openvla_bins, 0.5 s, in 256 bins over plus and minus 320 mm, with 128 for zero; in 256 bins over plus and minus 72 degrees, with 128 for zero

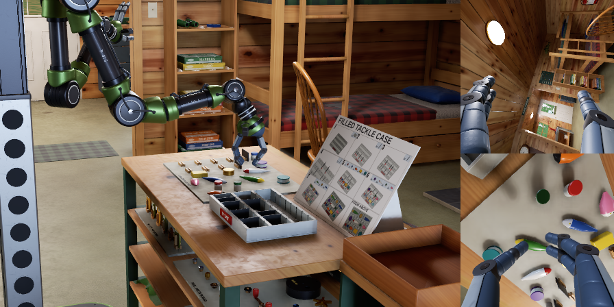R 59 23 2319, -8 96 26, -98 -12 15, 27, tips 0 -23 145, 12 21 147, -12 21 147. L -424 -548 2920, 35 -51 79, 9 85 51, 126, tips 0 75 145, 12 -74 147, -12 -74 147. Base. Camera 718, 1 -97 -26

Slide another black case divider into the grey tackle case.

120 119 180 128 91 117 54 128 128 128 128 128 128 128 128 128 128 128 128 128 128 128 255 128 128 128 128 128 128 128 128 128 128 128 128
